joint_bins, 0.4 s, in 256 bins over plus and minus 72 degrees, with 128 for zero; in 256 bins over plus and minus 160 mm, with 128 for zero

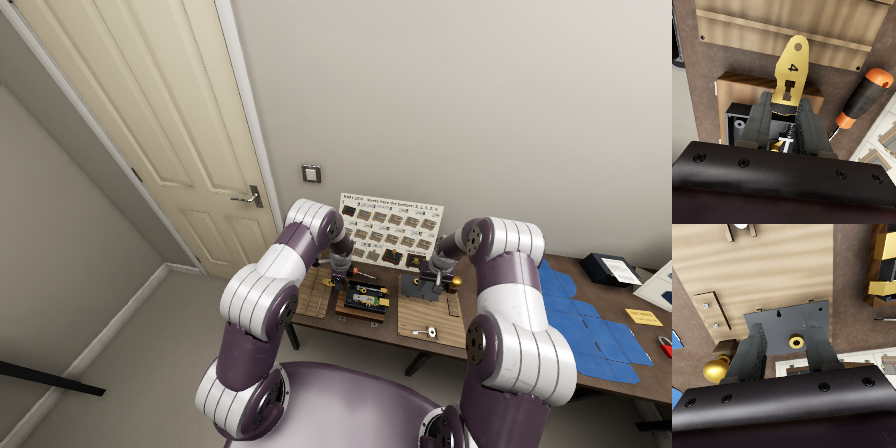R joints 3 39 24 84 0 32 -5, 496 -213 1021, 1 0 -100, -2 100 0, 42. L joints -13 39 32 83 -1 26 -76, 465 100 985, 0 0 -100, 100 1 0, 29. Torso joints 869. Base. Camera 24 17 1748, 69 15 -70, 22 -98 0

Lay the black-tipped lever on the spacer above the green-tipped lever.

128 128 128 128 128 128 128 114 104 132 125 122 128 132 152 55 128 128 128 128
